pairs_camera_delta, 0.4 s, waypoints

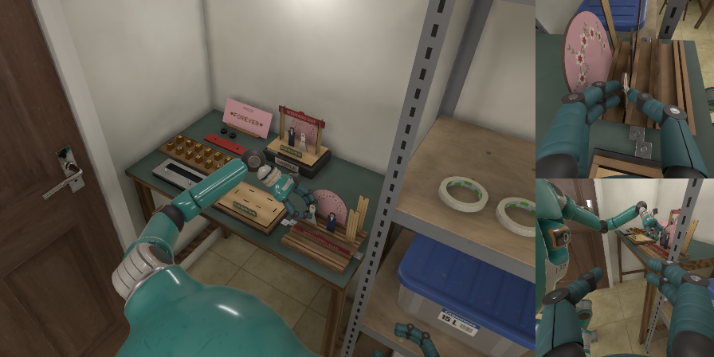R 261 350 869, -66 -42 62, 75 -46 47, 60, tips 0 -39 145, 12 38 146, -12 38 146. L 127 102 1236, 72 66 20, -45 67 -59, 8, tips 0 12 143, 12 -14 145, -12 -14 145. Base. Camera 951, 0 -75 -66

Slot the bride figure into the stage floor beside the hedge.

R: position x=+0 y=+0 z=+0 grip=+1 thumb thumb_x=+0 thumb_y=+0 thumb_z=+0 index index_x=+0 index_y=+0 index_z=+0 middle middle_x=+0 middle_y=+0 middle_z=+0 | L: position x=+0 y=+7 z=+6 rotation rx=+0.1 ry=+0.0 rz=+0.0 grip=+6 thumb thumb_x=+0 thumb_y=+5 thumb_z=+2 index index_x=+0 index_y=-1 index_z=+1 middle middle_x=+0 middle_y=-1 middle_z=+1 | base forward=+0 left=+0 turn_left=+0.0
